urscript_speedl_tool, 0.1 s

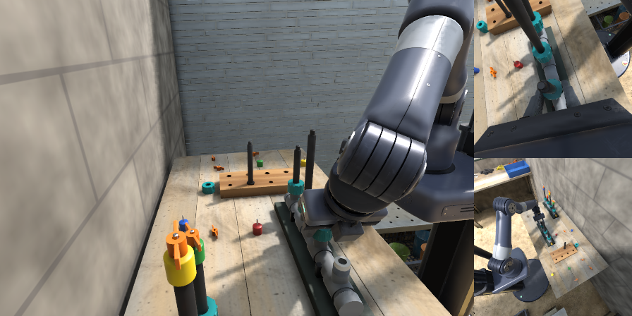R 142 307 384, -3 83 55, 100 0 6, 37. Base. Camera 401, -1 39 92, 100 4 0

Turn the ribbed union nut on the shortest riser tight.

speedl(in_tool([0.001, -0.005, 0.001, -0.84, -0.01, 1.27]), a=5)
rq_move(190)
set_base([0.000, 0.000, 0.00])
